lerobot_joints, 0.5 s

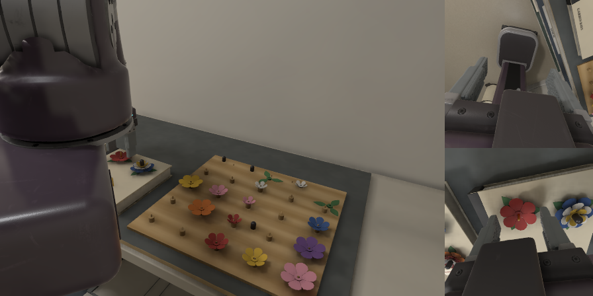R joints 9 58 21 71 0 30 42, 517 -263 82, -1 0 -100, -78 -63 0, 64. L joints -29 18 12 119 0 30 29, 350 29 276, 0 0 -100, 0 -100 0, 94. Torso joints 843. Base. Camera -285 -218 469, 82 -36 -44, -39 -92 4
{"right_j1.pos": 9.2, "right_j2.pos": 58.2, "right_j3.pos": 21.4, "right_j4.pos": 70.7, "right_j5.pos": 0.3, "right_j6.pos": 29.8, "right_j7.pos": 41.6, "right_grip.pos": 68, "left_j1.pos": -29.0, "left_j2.pos": 18.4, "left_j3.pos": 12.3, "left_j4.pos": 118.8, "left_j5.pos": -0.2, "left_j6.pos": 30.4, "left_j7.pos": 29.2, "left_grip.pos": 100, "t1.pos": 843.3, "forward.pos": 0.0, "left.pos": 0.0, "turn_left.pos": 0.0}

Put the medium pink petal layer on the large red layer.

{"right_j1.pos": 19.1, "right_j2.pos": 45.3, "right_j3.pos": 27.1, "right_j4.pos": 84.5, "right_j5.pos": 0.3, "right_j6.pos": 23.4, "right_j7.pos": 31.7, "right_grip.pos": 53, "left_j1.pos": -29.0, "left_j2.pos": 18.5, "left_j3.pos": 12.3, "left_j4.pos": 118.7, "left_j5.pos": -0.1, "left_j6.pos": 30.5, "left_j7.pos": 29.1, "left_grip.pos": 100, "t1.pos": 843.2, "forward.pos": 0.0, "left.pos": 0.0, "turn_left.pos": 0.0}
